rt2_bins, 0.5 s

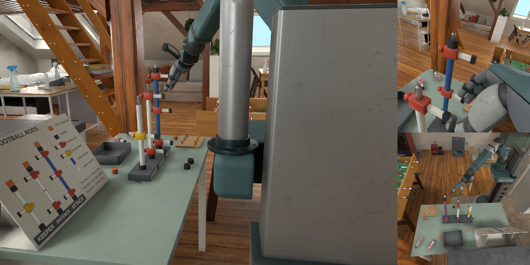R 618 451 344, 1 52 -85, 100 5 4, 42, tips 15 19 124, 21 75 125, 4 75 126. Base. Camera -554 165 504, 95 13 -28, 13 -99 0

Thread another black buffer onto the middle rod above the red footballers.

0 139 96 52 77 120 166 140 128 128 128 128 128 128 128 128 128 128 128 128
